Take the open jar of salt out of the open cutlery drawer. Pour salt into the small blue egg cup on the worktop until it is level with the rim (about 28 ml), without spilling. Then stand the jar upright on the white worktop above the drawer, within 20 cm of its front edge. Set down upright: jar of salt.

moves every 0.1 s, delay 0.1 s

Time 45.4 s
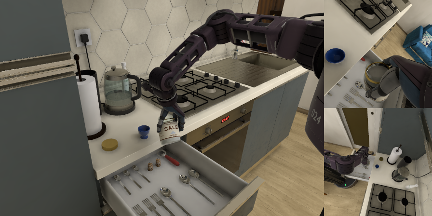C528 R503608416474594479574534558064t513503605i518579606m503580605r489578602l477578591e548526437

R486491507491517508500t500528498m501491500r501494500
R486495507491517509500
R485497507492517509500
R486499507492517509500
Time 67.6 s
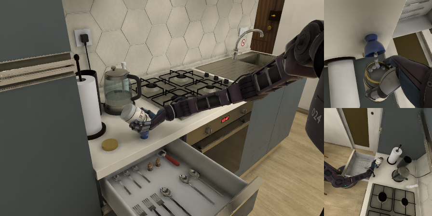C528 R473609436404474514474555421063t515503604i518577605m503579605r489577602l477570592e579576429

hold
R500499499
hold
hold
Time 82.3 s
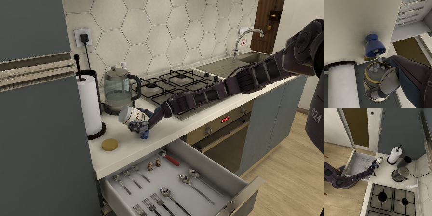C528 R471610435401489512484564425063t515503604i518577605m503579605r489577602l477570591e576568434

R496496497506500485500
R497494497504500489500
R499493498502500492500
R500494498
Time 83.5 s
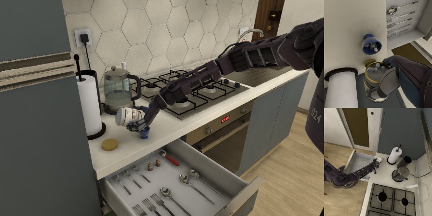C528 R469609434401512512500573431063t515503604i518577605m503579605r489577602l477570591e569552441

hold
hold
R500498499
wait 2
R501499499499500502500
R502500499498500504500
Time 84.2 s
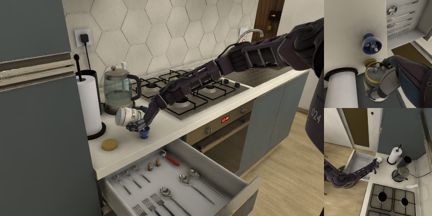C528 R469609434401512512500573431063t515503604i518577605m503579605r489577602l477570591e569552441

R503503501497499508500
R504504503496500512500
R506504504495500513500
R506502504496501512500
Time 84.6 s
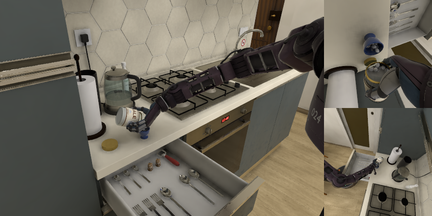C528 R469610435401503511494570428063t515503604i518577605m503579605r489577602l477570591e572559439

R504500502497500510500
R502499500498500508500
R502498499498500506500
R502498500498501505500
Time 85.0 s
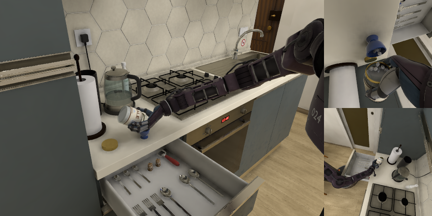C528 R471610436401490511485564425063t515503604i518577605m503579605r489577602l477570591e576568435

R503498499498500505500
R502498500498500505500
R502499499499500504500
R501499499499500503500
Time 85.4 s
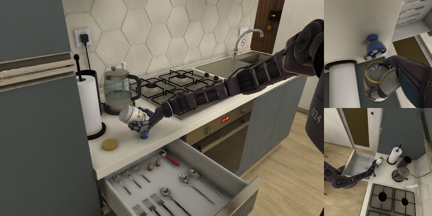C528 R472610437402484512480561423063t515503604i518577605m503579605r489577602l477570591e577571433

hold
hold
hold
hold
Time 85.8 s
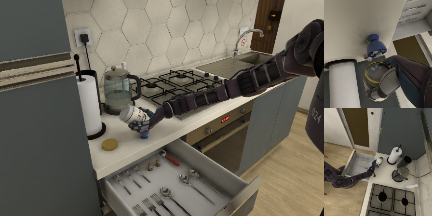C528 R472610437403481512479560423063t515503604i518577605m503579605r489577602l477570591e577572432

hold
hold
R500498499501500498500
R499498498502500496500
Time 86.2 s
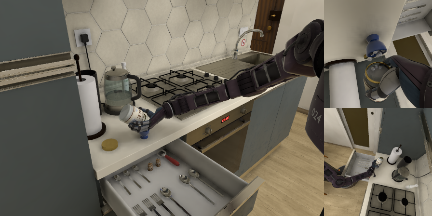C528 R472610437403481512479560423063t515503604i518577605m503579605r489577602l477570591e577572432

R497497497503500493500
R496496497504500489500
R495495496505500486500
R496495496506500484500
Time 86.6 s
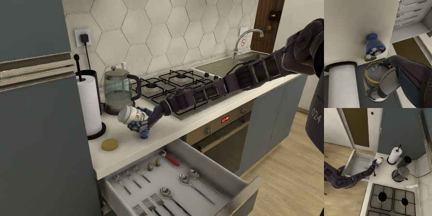C528 R471610436401492512486565426063t515503604i518577605m503579605r489577602l477570591e576567435

R497496496507499483500
R497496497507500482500
R497496497507500481500
R498496496507500481500
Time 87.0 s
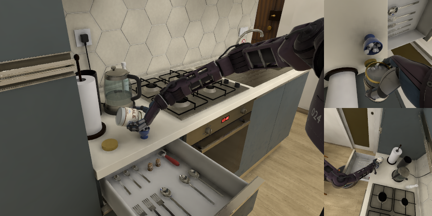C528 R469609435402513512502573432063t515503604i518577605m503579605r489577602l477570591e570553441

R498496496507500481500
R497496497507500481500e472470497
R496496497506501482500
R496495497506501484500
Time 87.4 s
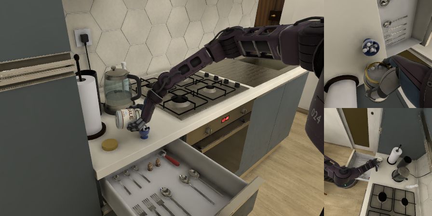C528 R468609434408537513522577439063t515503604i518577605m503579605r489577602l477570591e560539442

R498496497505501488500
R499497497503500492500
hold
hold
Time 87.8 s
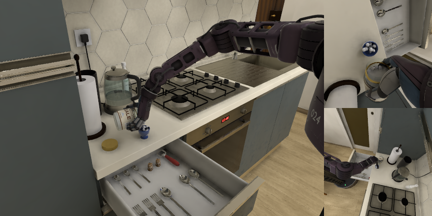C528 R467609434414549517533576443063t515503604i517577605m503579605r489577602l477570591e553534440

hold
hold
hold
hold
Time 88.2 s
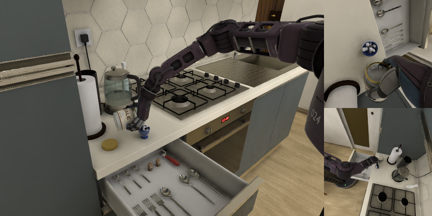C528 R467609434415549517533576443063t515503604i517577605m503579605r489577602l477570591e552534439

hold
hold
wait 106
R501497499501500498500
R502495499502500495500
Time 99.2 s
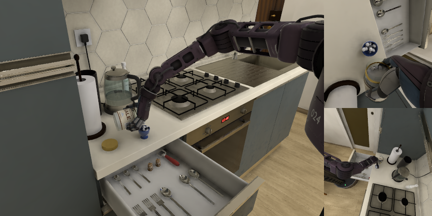C528 R467609434415549516533576443063t514503604i517577605m503579605r489577602l477570591e552534439

R501492498504500490500
R502490498506500486500
R501487499507500483500
R501487499508499482500
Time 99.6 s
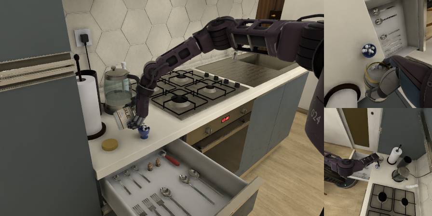C528 R468607434423560519544573448063t514503604i517577605m503579605r489577602l477570591e549531438

R500489501510496484500
R498492502512492487500
R498494503513488489500
R497495503513486491500
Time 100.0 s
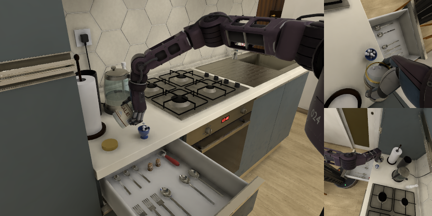C528 R467604435435572524562569462063t514503604i517577605m503579605r489577602l477570591e541528433

R497496504513486492500
R497497504513485493500
R497497504513485494500
R497497504513485495500e492502494
